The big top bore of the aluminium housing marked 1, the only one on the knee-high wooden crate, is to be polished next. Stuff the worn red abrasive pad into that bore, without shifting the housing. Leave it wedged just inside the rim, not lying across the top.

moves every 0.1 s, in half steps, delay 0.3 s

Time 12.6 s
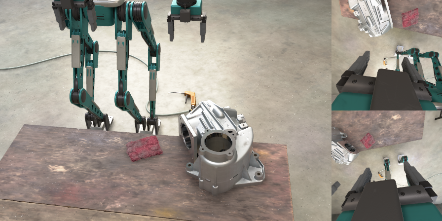C541 R422645519500600500401500517094e354574544 L509666528500600500401500517094e547606590

hold
R500504500 L500504500
R500516500e500516500 L500516500e500516500
R500532500e500532500 L500530500e500532500
R500544500e500542500 L500542500e500542500
R500550500e500546500 L500552500e500542500
R500550500e500546500 L500552500e500542500
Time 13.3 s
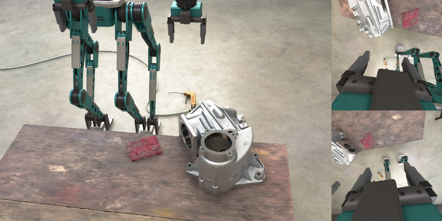C541 R422648519500600500401500517094e354575544 L509669528500600500401500517094e547608590

R500542500e500542500 L500542500e500542500
R500540500e500542500 L500540500e500542500
R500542500e500542500 L500542500e500542500
R500542500e500542500 L499542498e500542500
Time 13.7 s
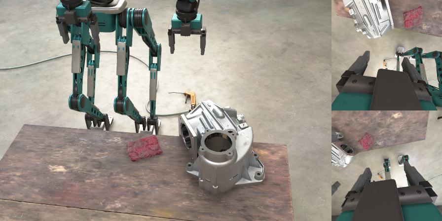C541 R422660519500600500401500517094e354588544 L509681528500600500401500517094e547619590

R500540500e500540500 L500540500e500540500
R500538500e500538500 L500538500e500540500
R500532500e500536500 L500532500e500540500
R500520500e499528503 L500522500e501534502
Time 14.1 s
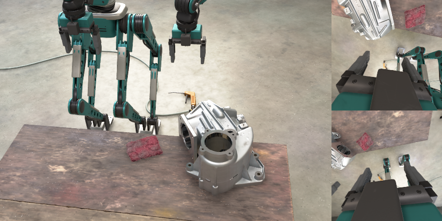C541 R422669519500600500401500517094e354597544 L509690528500600500401500517094e547628590

R500508500
hold
hold
hold
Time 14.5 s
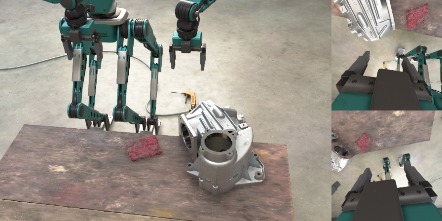C541 R422674519500600500401500516094e354603544 L509695528500600500401500517094e547635590

hold
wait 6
L490504495500494500500
L482508489500486500500
L476510483500478500500e492506469
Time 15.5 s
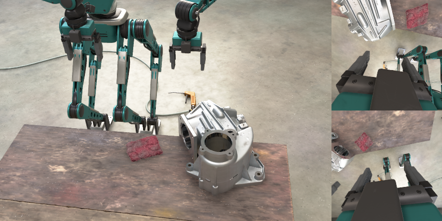C541 R422674519500600500401500517094e354603544 L509695528500600500401500517094e547635590

L468512479500472500500e482544470
L462516474500468500500e474566470
L458518473500466500500
L457518471498464501500
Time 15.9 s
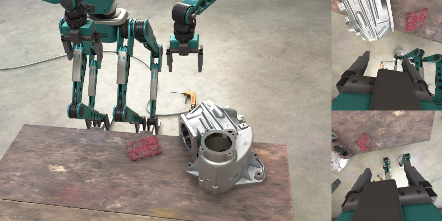C541 R422674519500600500401500517094e354603544 L504696525501600500400501504094e546637584

L457518471498464501500
L460520473500466500500
L461520475500466500500
L461522477500464500500
